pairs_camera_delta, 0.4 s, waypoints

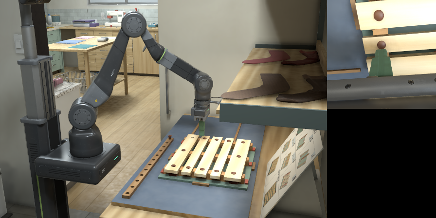R 166 104 1657, 2 95 30, -30 29 -91, 0. Base. Camera 685, -2 -95 -30

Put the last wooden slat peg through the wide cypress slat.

position x=-112 y=-9 z=+52 rotation rx=-0.1 ry=+0.0 rz=+0.1 grip=+28 | base forward=+0 left=+0 turn_left=+0.0
